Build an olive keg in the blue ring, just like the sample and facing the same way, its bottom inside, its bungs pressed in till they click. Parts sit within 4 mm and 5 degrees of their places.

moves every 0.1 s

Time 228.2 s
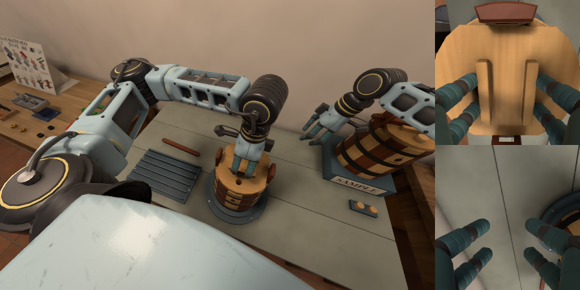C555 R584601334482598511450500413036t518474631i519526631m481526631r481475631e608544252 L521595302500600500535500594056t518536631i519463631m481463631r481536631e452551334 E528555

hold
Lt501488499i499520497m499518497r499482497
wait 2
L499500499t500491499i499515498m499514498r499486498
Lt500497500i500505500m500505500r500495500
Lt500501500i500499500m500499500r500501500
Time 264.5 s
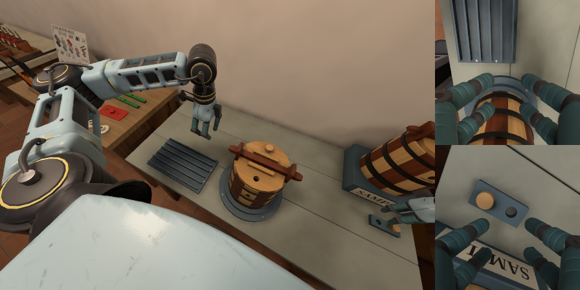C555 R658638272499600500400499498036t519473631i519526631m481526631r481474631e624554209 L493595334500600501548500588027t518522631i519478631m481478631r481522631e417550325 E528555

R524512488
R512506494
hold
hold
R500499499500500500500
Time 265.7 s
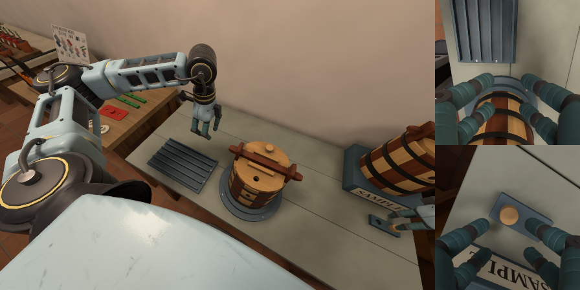C555 R664642269500600500400500498036t519473631i519526631m481526631r481474631e623556211 L493595334500600500548500588027t518522631i519478631m481478631r481522631e417550325 E528555

R496520501
R498520500t500511500i500494500m500489500r500511500
R499517500
R499512499t500505500i500494500m500495500r500505500
Rt500504500i500494500m500496500r500504500
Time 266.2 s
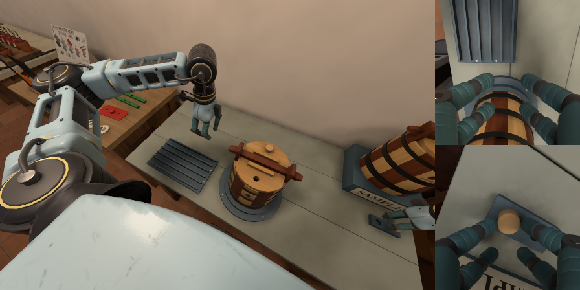C555 R664649269500600500400500498023t519482631i519521632m481518631r481482631e623559214 L493595334500600500548500588027t518522631i519478631m481478631r481522631e417550325 E528555

Rt500504498i500494498m500494498r500506498
Rt500513495i500482493m500482493r500518493
R499496499t500520491i500472486m500473486r500527486
R499489499i500472486m500477487r500523487
R496478499500499500500i500473488m500485492r500515492
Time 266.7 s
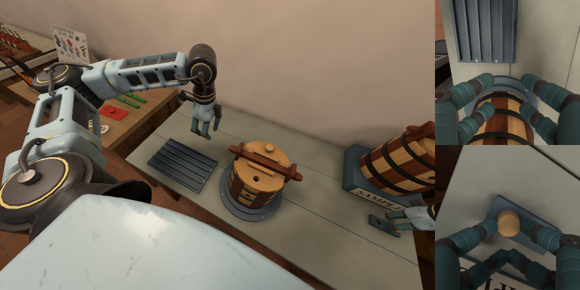C555 R664649269500600500400500498018t519484630i519519631m481505627r481495627e623559214 L493595334500600500548500588027t518522631i519478631m481478631r481522631e417550325 E528555

R490467499500496500500t500516494i500476489m500488494r500512494e502483484
R479458498500491500500t500515494i500477490m500489495r500511495e502480475
R465454496500484500500t500514495i500478491m500490496r500510496e501478467
R453453494500479500500t500513495i500479492m500491496r500509496
R445453494500475500500i500480492m500492496r500508496
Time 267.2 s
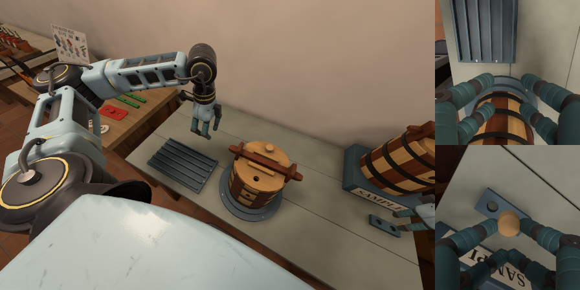C555 R655634268501600500401501485019t519484630i519519631m481506627r481494627e623552203 L493595334500600500548500588027t518522631i519478631m481478631r481522631e417550325 E528555

R441453494500473500500t500512496i500482493m500493497r500507497
R440452494500473501500t500511496i500483493m500495497r500505497
R441452494499473501500t500510497i500484494m500496498r500504498
R441452493499473501500i500485495
R441452493499472501500t500509497m500496498r500504498
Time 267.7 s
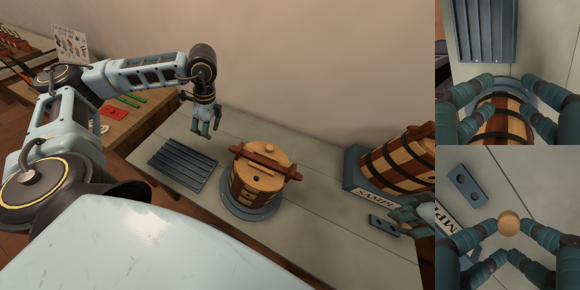C555 R633616267501600500412501452019t519484631i519519631m481506628r481494628e621549191 L493595334500600500548500588027t518522631i519478631m481478631r481522631e417550325 E528555

R440452493499472501500i500486495m500497499r500503499
R440453493499472501500
R440453493499473501500t500508497i500487495m500498499r500502499
R441453493500473501500m500498499r500502499
R441452493499473501500t500508498i500488496m500499499r500501499
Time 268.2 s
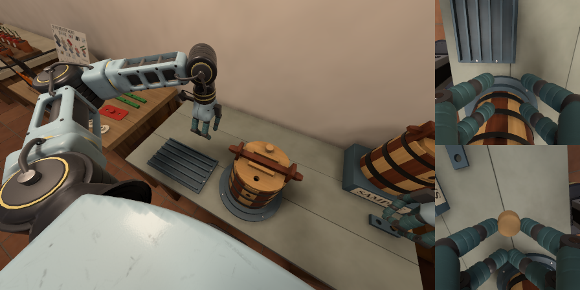C555 R610598264501600501435501424019t519484631i519520631m481507628r481493628e621547188 L493595334500600500548500588027t518522631i519478631m481478631r481522631e417550325 E528555

R440453494499472501500
R439454495499472501500i500487496m500498499r500502499
R437461499499471501500t500508497e505477533
R434470505499471501500
R431483512499471501500t500506498i500490497m500500501r500500501
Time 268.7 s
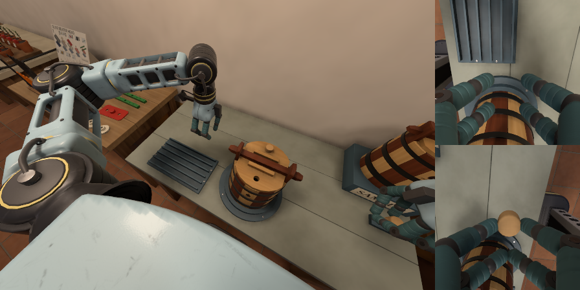C555 R587581264501600501468501405019t519484631i519520631m481507628r481493628e622541198 L493595334500600500548500588027t518522631i519478631m481478631r481522631e418550325 E528555

R430496520499471501500m500501501r500499501
R430505525499472501500
R430511528500472501500t500505498i500491497r500499500e486481579
R430513529500472502500i500492497m500502500r500498500e478483579
R430514530500472502500t500504499
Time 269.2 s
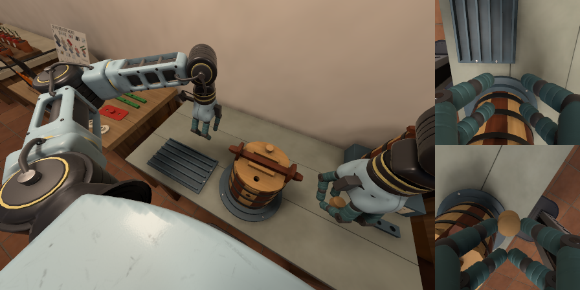C555 R561582273502600500504500400020t519484631i519520631m481508629r481492629e620532226 L493595334499600500548500588027t518522631i519478631m481478631r481522631e418550325 E528555

R430514529500472502500t500505499i500491497m500501500r500499500
R430514529500473501500t500508497i500486495m500496498r500504498
R433514528501474502500t500511496i500484494m500492497r500508497e455499565
R438513527501476502500t500510496m500493497r500507497
R448511522501480502500t500509497i500485495m500496498
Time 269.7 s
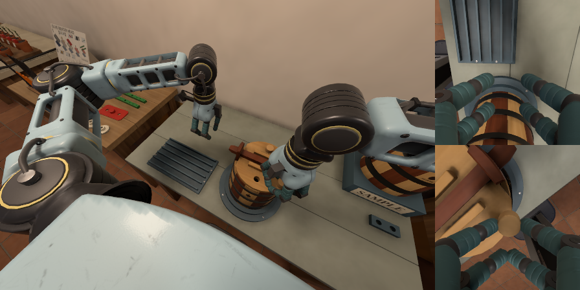C555 R536588284501600499539499408019t519484631i519520631m481506627r481494627e605530253 L493595334500600500548500588027t518522631i519478631m481478631r481522631e418550325 E528555

R461508516501485501500m500497499r500503499
R474505509501490501500
hold
R494501501
Rt500508498i500487496m500498499r500502499
